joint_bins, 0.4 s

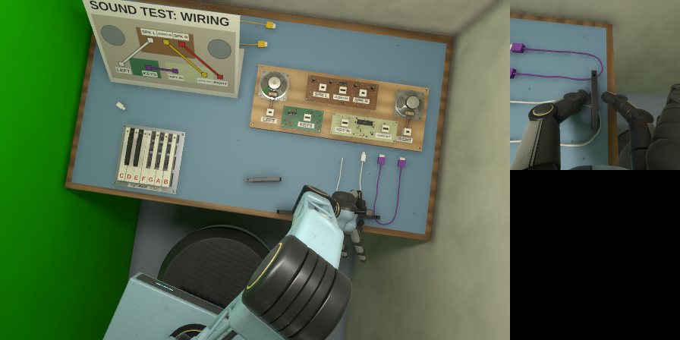R joints 14 40 -1 129 77 -37 69, 568 -306 38, 13 -65 -74, -97 -25 5, 23, tips 0 -24 176, 30 125 157, 0 22 178, -30 124 157. Torso joints 540. Base. Camera 500 14 1205, 6 3 -100, 39 -92 -1

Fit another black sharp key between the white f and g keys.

128 130 128 128 126 128 130 31 128 131 128 128 128 128 128 126 128 128 128 128 128 128 128 128
